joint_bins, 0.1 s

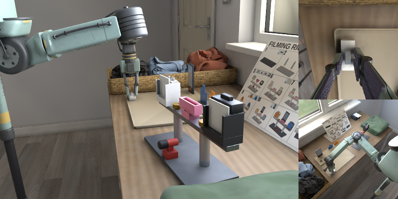R joints 12 102 -98 105 -81 79 3, 612 314 42, 1 0 -100, 100 -4 1, 24. Torso joints 602. Base. Camera 464 -927 376, 17 94 -29, 98 -19 -5

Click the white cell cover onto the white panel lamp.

128 128 128 128 128 128 128 0 128 128 128 128
